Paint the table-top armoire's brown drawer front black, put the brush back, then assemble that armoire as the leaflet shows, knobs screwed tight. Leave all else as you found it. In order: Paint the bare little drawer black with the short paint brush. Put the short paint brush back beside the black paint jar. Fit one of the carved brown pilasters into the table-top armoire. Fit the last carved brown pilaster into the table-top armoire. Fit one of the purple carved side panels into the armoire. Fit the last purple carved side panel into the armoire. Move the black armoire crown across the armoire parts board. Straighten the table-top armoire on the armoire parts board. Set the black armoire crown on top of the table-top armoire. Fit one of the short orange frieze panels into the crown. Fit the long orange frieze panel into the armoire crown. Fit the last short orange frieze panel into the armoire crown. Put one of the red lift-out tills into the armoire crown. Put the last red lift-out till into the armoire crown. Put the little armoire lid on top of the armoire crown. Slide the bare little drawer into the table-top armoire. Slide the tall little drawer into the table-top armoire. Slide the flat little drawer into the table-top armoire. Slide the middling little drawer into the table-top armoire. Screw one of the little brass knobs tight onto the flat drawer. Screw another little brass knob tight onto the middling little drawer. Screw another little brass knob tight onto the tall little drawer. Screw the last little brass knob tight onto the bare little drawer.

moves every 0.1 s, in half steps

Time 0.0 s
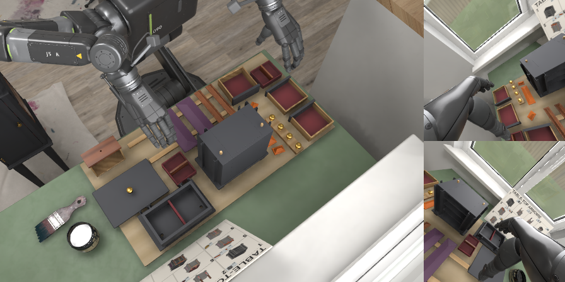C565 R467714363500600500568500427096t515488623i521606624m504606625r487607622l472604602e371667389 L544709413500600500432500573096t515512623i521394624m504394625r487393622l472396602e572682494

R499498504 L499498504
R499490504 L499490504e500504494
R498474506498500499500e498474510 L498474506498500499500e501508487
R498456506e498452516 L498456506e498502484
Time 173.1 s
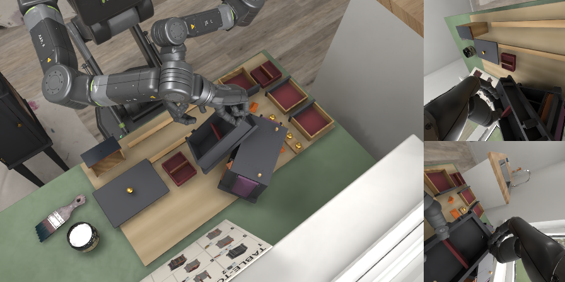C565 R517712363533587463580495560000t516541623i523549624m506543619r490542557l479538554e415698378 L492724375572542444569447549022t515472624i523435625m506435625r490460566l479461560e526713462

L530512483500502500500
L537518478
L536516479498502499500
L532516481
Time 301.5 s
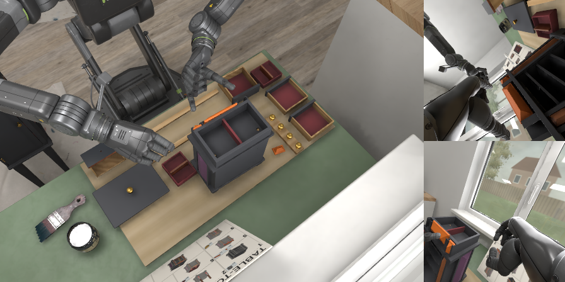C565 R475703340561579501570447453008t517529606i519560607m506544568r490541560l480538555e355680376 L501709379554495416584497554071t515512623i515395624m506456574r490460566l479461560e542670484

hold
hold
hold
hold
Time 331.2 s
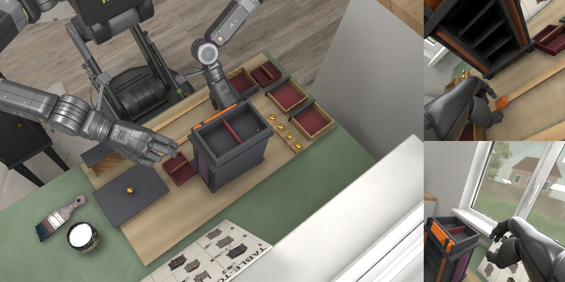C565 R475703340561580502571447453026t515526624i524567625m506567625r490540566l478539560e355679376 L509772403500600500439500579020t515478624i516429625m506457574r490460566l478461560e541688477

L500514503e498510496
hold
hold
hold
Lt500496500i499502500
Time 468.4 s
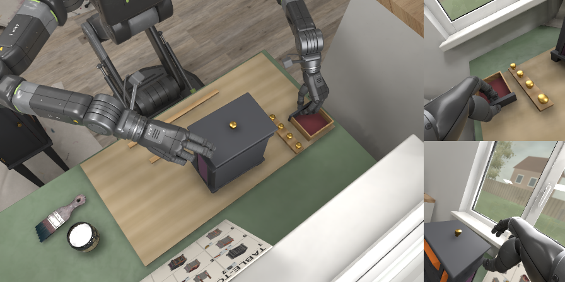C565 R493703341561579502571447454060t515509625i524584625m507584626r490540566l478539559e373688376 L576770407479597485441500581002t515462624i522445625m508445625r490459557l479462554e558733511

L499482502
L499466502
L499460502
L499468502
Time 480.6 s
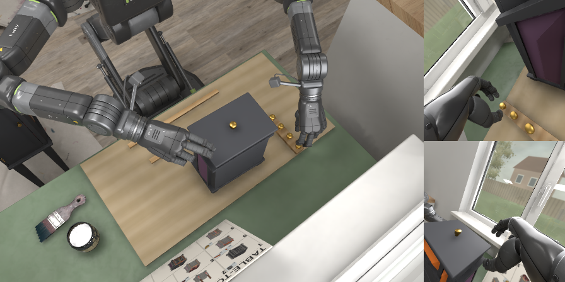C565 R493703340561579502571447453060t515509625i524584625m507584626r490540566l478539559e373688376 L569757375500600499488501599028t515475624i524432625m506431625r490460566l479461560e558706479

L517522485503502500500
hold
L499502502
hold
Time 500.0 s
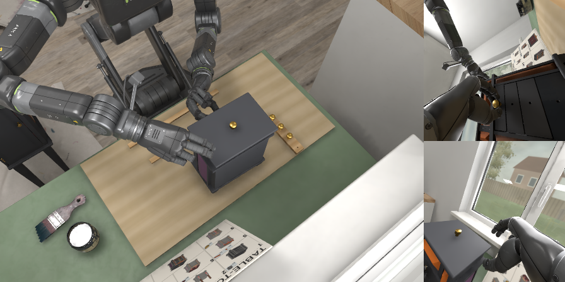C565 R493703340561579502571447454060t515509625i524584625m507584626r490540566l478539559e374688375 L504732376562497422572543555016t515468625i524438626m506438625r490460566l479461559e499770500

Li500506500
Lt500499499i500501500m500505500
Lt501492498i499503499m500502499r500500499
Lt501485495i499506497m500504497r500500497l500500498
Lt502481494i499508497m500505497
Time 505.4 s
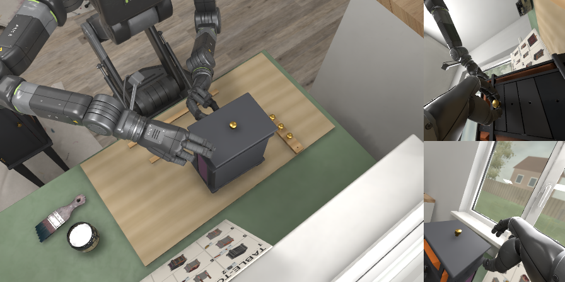C565 R493703340561579502571447454060t515509625i524584625m507584626r490540566l478539559e374688375 L504732376563497422571542556016t515469625i524438626m506438626r490459560l478460555e499770500

Lt500495500i500506500m500506500
L500498503t501495498i500502499m500502498l500500501
Lt501488496i499504498m500505497r500499498l500499498
Lt502482494i498507497m499507496r500500497l501500497
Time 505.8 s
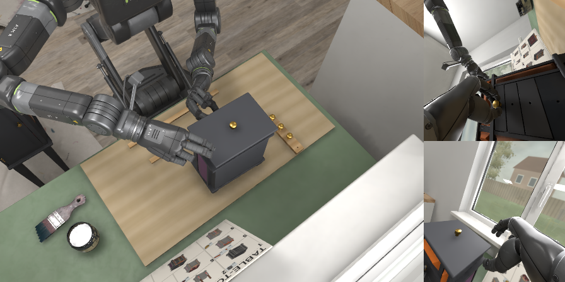C565 R493703340561579502571447454060t515509625i524584625m507584626r490540566l478539559e374688375 L504732376563497422571542556013t515467624i524440626m507440626r490460565l478461559e498770500

L499498502514500478500t502482494i498508497m499508496l501499497
L499496502537502445500i499509497m499509496r500500497l501499497e651454477
L500496503552502422500m500508497r500500497
L502500504557500415500m500507497l500500498
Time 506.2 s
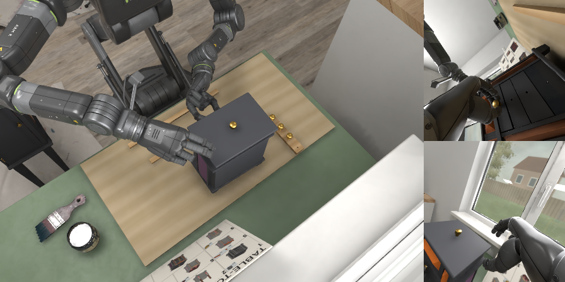C565 R493703341561579502571447454060t515509625i524584625m507584626r490540566l478539559e374688375 L504731376561493421579504561011t516467624i524440625m506442625r490460561l479460555e523761495

L503502502558500414500t501482494r500499497l500500498
L503500502560500415500
L503500502560500415500r500499497l500499498
L503498502560500415500
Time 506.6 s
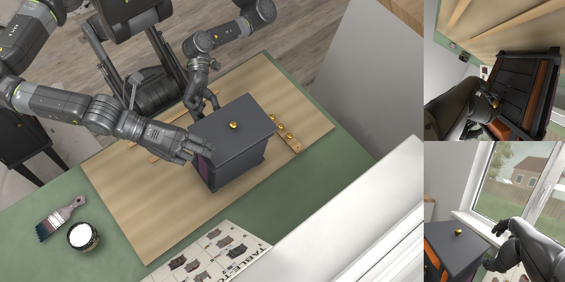C565 R493703340561579502571447453060t515509625i524584625m507584626r490540566l478539559e373688376 L504732376555489417559434547011t515467624i524441625m506441625r490459558l478460553e541739479

L503498502559500416500
L503498502560498415500r500499499l500499498
L502498504560498415500
L502498504559498416500
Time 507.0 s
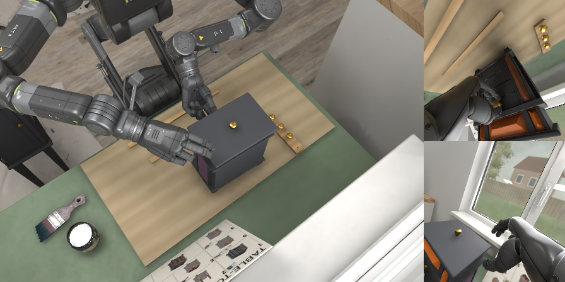C565 R493703340561579502571447453060t515509625i524584625m507584626r490540566l478539559e374688375 L504732376549492413504401512011t515467624i524441625m506442625r490458557l478458551e540720463

L502496504559500416500m500506497r500499499
L500496503560500415500
L500496503557498415500e440458450
L500496503557498415500
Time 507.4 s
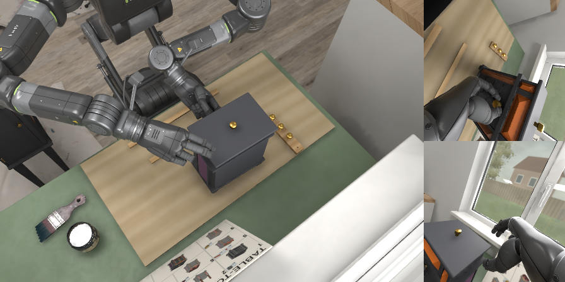C565 R493703340561579502571447454060t515509625i524584625m507584626r490540566l478539559e374688375 L504732376546499411445421473011t515467624i524441625m506441625r490457556l478458551e529708451

L500496503543500437500
L500496503520500470500
L500498503
hold
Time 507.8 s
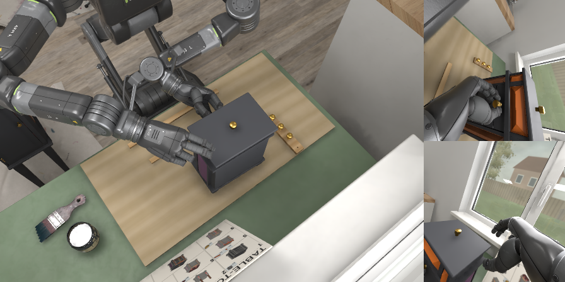C565 R493703340561579502571447453060t515509625i524584625m507584626r490540566l478539559e374688375 L504732376546502411425447459011t515467624i524441625m506441625r490457556l478458551e524704447

hold
Lt501487496i498506498m500505498
L500498503495500506500t500496499i499502499m500501499
L500500503475500536500t500501500i500499500m500499500e521536519
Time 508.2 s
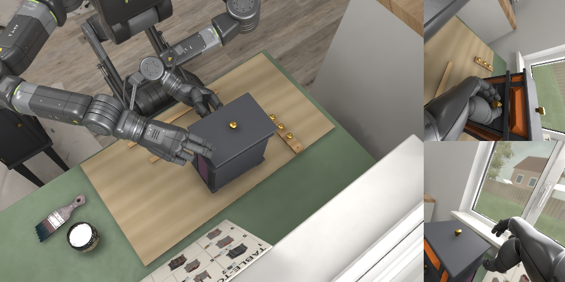C565 R493703340561579502571447454060t515509625i524584625m507584626r490540566l478539559e374688375 L504732376546502411428443461012t515467624i524440625m506440625r490457556l478458551e524704447

L500500503455500566500t500501500i500499500m500499500
L502500504444500583500t500502500i500498500m500498500e550550543
L500498503442500586500t501502500i500497500m500497500
L500500503441500588500
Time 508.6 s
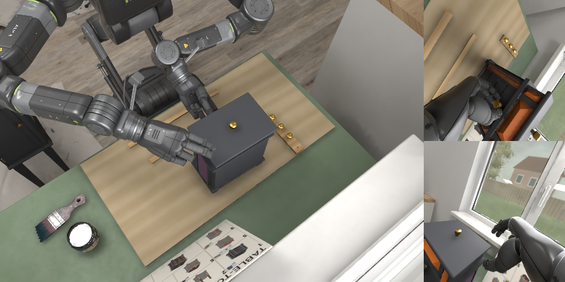C565 R493703340561579502571447454060t515509625i524584625m507584626r490540566l478539559e374688375 L504732376548496412476403492018t515470625i524437625m506438625r490457556l478458551e533714456

L499500502442500586500
L499498502440500585500
L499498502440500585500
L499498502440502585500r500501502l500501501
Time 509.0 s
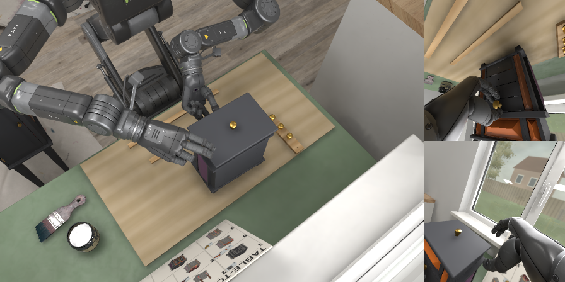C565 R493703340561579502571447454060t515509625i524584625m507584626r490540566l478539559e374688376 L504732376553492416537413532019t515471625i524436625m506437625r490457556l478458551e540729469

L498498503440502585500r500502502
L498498503440500585500
L498498503440500585500r500501502l501502502
L499498502440500585500r500502503l501502503e419608579
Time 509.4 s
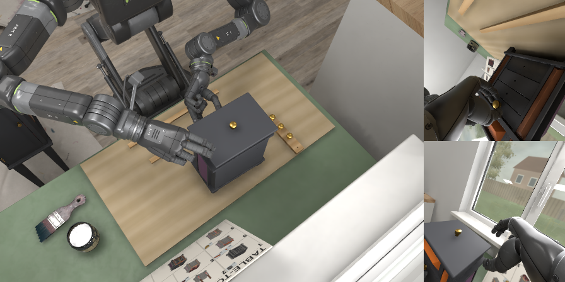C565 R493703340561579502571447454060t515509625i524584625m507584626r490540566l478539559e374688376 L504732376559493420575469558019t515471625i524436625m506437625r490459558l478460553e536748486

L496496502439502584500m500499500r500500506l501501505
L496496502439500584500r500500505
L498498503444500580500r500500503l501500503
L499502504464500551500t500499500r500500502l500500502
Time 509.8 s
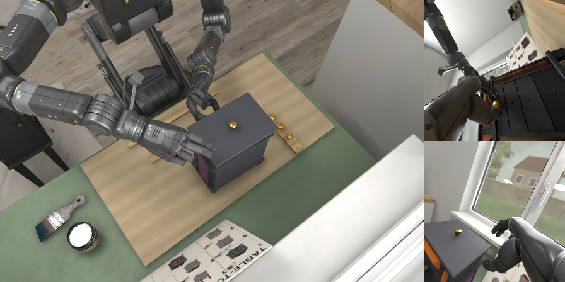C565 R493703340561579502571447453060t515509625i524584625m507584626r490540566l478539559e374688376 L504732376562498421573538556020t515471625i524436625m506436625r490460564l479461557e507768498

Lr500500502l500500502
L502500501496498502500
L502500501
hold
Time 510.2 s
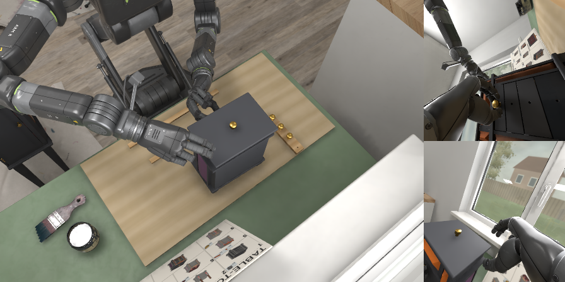C565 R493703340561579502571447454060t515509625i524584625m507584626r490540566l478539559e374688375 L504732376563497422571542556019t515470625i524436625m506436625r490460566l479461559e498770500

Ll500500501
hold
Lt500496500i499503500m500502500
Lt500494500i499505500m500505500
hold
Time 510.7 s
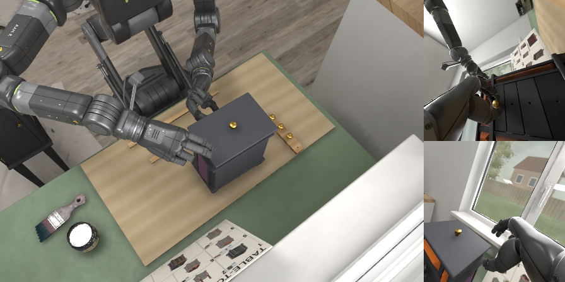C565 R493703340561579502571447454060t515509625i524584625m507584626r490540566l478539559e374688375 L504732376563497422571542556015t515468625i524438625m506438625r490460566l478461560e498770500

Lt500499499i500503500m500505500
Lt500494498i500502499m500501499
Lt501487496i499505498m500504498r500500498l501500498
Lt502480493i499507497m500506496r500500497
Ll501500497
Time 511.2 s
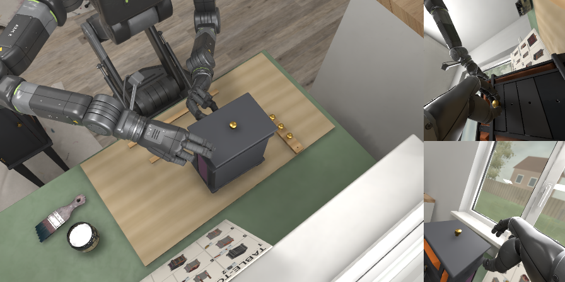C565 R493703340561579502571447454060t515509625i524584625m507584626r490540566l478539559e374688375 L504732376563497422571542556011t515466624i524440625m507439625r490460564l479461558e498770500

L500496503504502495500i499508498m499507497r500500497l501500497
L499496502523502467500t501483494i498508497r500500497
L499496502542500434500l500500498e668440467
L500498503554500416500r500500497l500500498
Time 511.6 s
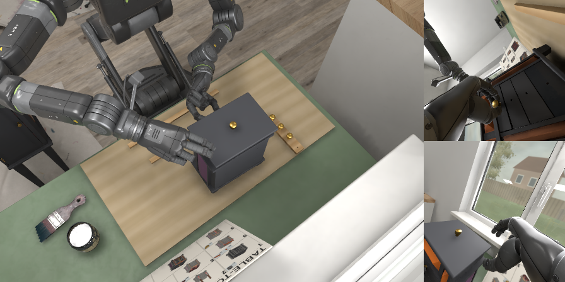C565 R493703341561579502571447454060t515509625i524584625m507584626r490540566l478539559e374688375 L504732376561493421579507561011t516466624i523440625m506440625r490460561l479461555e517764497

L500500503558500414500
L503498502561500413500r500499497l500499498
L500498503560500415500e565394421
L500498503560502415500
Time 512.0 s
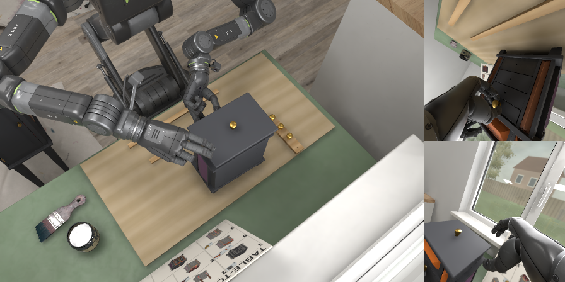C565 R493703340561579502571447453060t515509625i524584625m507584626r490540566l478539559e373688376 L504732376556489418560436549011t516466624i523440625m506440625r491459558l479460553e540742482

L500498503561502413500i499508498r499499499l500499498
L502498501560500415500
L502498501561498413500
L500498503560498415500r500499499l500499499
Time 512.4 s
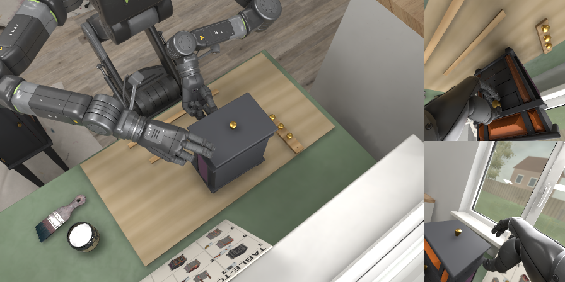C565 R493703340561579502571447453060t515509625i524584625m507584626r490540566l478539559e374688376 L504732376549492413506401513011t515466624i524441625m506440625r490459557l478459551e540723465

L500498503560500415500
L502498501560500415500
L502498501559500412500
L503498502558498414500e441462452
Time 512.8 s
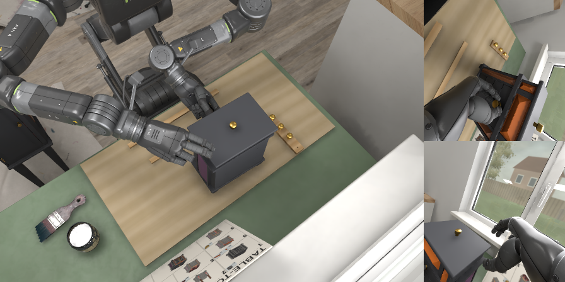C565 R493703340561579502571447453060t515509625i524584625m507584626r490540566l478539559e374688375 L504732376546498411446420474011t515466624i524441625m506441625r490458556l478458551e531708452

L500498503555498421500
L500498503536498449500e462472474
hold
hold
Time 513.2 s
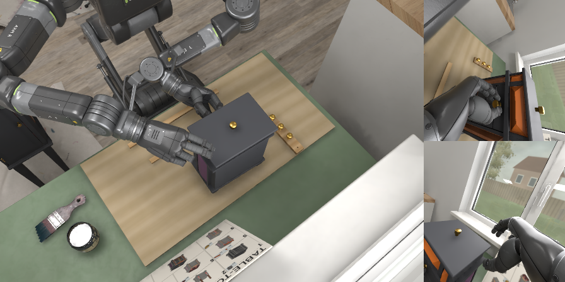C565 R493703340561579502571447453060t515509625i524584625m507584626r490540566l478539559e374688375 L504732376547502412426447459011t516466624i524441625m506441625r490458556l478458551e524703447

hold
hold
Lt500491498i499504499m500503499
L499500502495500506500t500501500i500501500m500501500
L499500502476500535500i500499500m500499500e521542519
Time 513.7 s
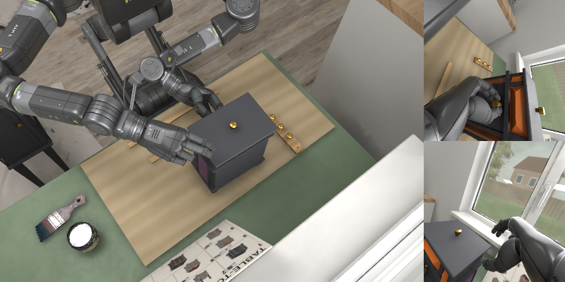C565 R493703340561579502571447454060t515509625i524584625m507584626r490540566l478539559e374688375 L504732376547502412427445460012t516467625i524440626m506440625r490458556l478458551e524703447

L500500503455502566500t500501500i500498500m500498500
L503500502444500583500t500501500i500497500m500497500e552552544
L500498503442500586500m500498500
L499498502442500586500
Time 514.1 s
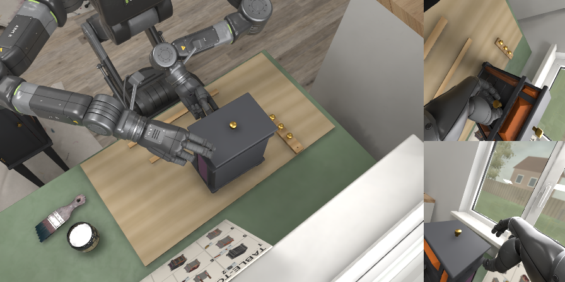C565 R493703340561579502571447454060t515509625i524584625m507584626r490540566l478539559e374688375 L504732376547497412468406486017t515470625i524438626m506438625r490458556l478458551e533714455

L500498503439500587500t501500499
L500498503439500587500t501500499
L499498502439500587500
L499498502441500588500
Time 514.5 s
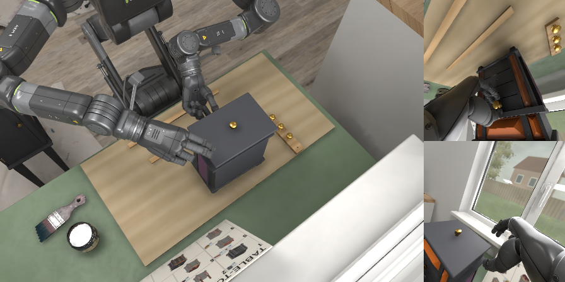C565 R493703340561579502571447454060t515509625i524584625m507584626r490540566l478539559e374688375 L504732376552492415529408527018t516471624i524437626m506438625r490458556l478458551e540730469

L498496503439500587500
L498496503439500587500
L498496503439502587500
L499496502439502587500e418608581
